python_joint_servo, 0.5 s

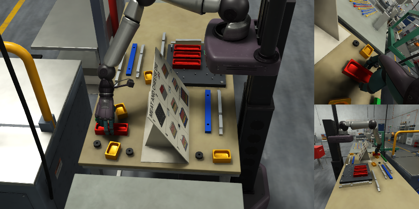R joints 15 89 39 73 -7 27 -96, 538 204 883, 0 0 -100, -1 100 0, 52, tips 15 13 124, 24 80 126, 7 81 125, -10 40 66, -21 39 60. Torso joints 931. Base. Camera 207 1258 2058, 9 -71 -70, -100 -9 -3
arm.servo_j([0.257, 1.561, 0.685, 1.279, -0.117, 0.465, -1.667])
arm.gripper.move(0.052)
arm.move_thumb(0.015, 0.013, 0.124)
arm.move_index(0.024, 0.080, 0.126)
arm.move_middle(0.007, 0.081, 0.125)
arm.move_ring(-0.010, 0.040, 0.066)
arm.move_little(-0.021, 0.039, 0.060)
torso.move(0.931)
base.move(0.000, 0.000, 0.000)

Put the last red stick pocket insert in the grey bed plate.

arm.servo_j([0.257, 1.562, 0.685, 1.278, -0.118, 0.464, -1.668])
arm.gripper.move(0.042)
arm.move_thumb(0.015, 0.016, 0.124)
arm.move_index(0.024, 0.074, 0.126)
arm.move_middle(0.007, 0.072, 0.125)
arm.move_ring(-0.010, 0.040, 0.065)
